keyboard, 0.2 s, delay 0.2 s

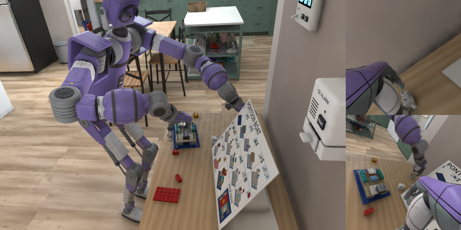R -14 595 819, -5 100 6, 80 0 61, 51, tips 15 2 124, 15 91 125, 6 44 74, -10 40 66. L 312 720 1007, -1 100 0, -99 -1 12, 29, tips 15 -16 124, 15 -77 125, 7 -44 75, -10 -40 66. Base. Camera 761, -4 52 85, 100 7 0

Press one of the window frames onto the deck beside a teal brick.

L> x7 thumb 0 -2 0 index 0 2 0
